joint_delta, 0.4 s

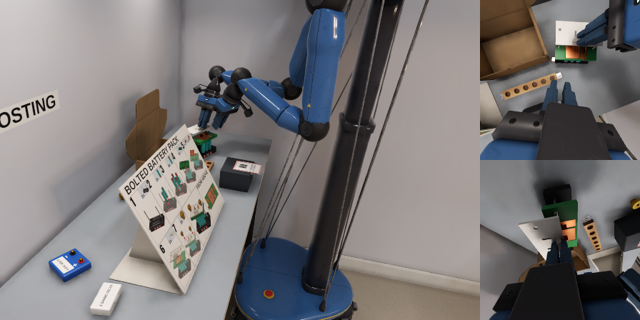R joints -10 4 98 21 -89 123, 486 -62 133, 14 39 -91, -94 35 0, 7. L joints -30 -12 123 0 -86 0, 398 36 184, 37 -20 -91, -49 -87 0, 14. Torso joints 804. Base. Camera 119 1269 652, 13 -89 -44, -98 -19 10

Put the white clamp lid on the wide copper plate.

R474459535497515522493 L500501499500500500500 B500500500
